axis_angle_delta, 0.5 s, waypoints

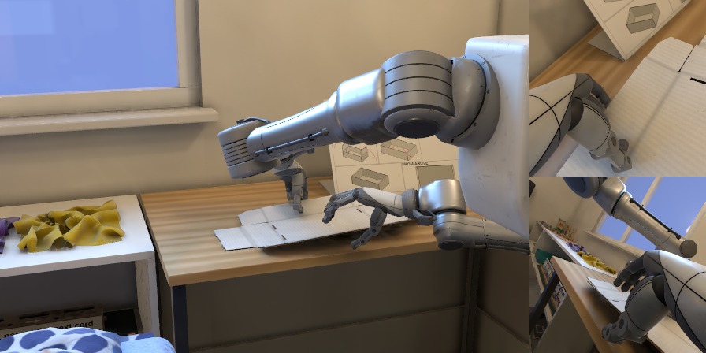R 478 175 818, 32 56 -76, 52 57 64, 65, tips 12 10 134, 25 91 135, 6 91 135, -11 92 131. L 754 163 777, -24 -12 -96, -85 50 16, 25, tips 15 -20 123, 18 -75 122, 6 -48 82, -11 -43 71. Base. Camera -709 713 1305, 92 -28 -27, -29 -96 -1

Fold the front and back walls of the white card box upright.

right position: 1.3 -0.4 -0.4; rotation: 0.10 0.34 -0.94 7.8; gripper: 7.7; thumb: 0.0 -0.6 0.0; index: 0.0 0.6 0.0; middle: 0.0 0.7 0.0; ring: 0.0 0.6 0.0
left position: -0.6 2.6 0.4; rotation: 0.55 -0.83 -0.10 6.9; gripper: 3.2; thumb: 0.0 0.2 0.0; index: -0.2 -0.8 0.2; middle: 0.0 0.0 0.0; ring: 0.0 0.0 0.1
base: 0.0 0.0 0.0
